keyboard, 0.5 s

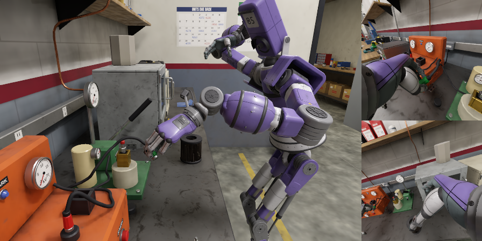R 178 38 1136, -28 65 -71, -94 -4 33, 96, tips 15 -12 123, 21 106 124, 4 106 125, -13 107 122. L -79 287 593, -55 83 11, 49 21 85, 16, tips 15 -31 124, 24 -62 126, 6 -62 125, -10 -43 56. Camera 1388, 0 31 95, 100 0 0

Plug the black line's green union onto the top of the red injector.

L> a36 r27 w45 i8 q5 j17 x15
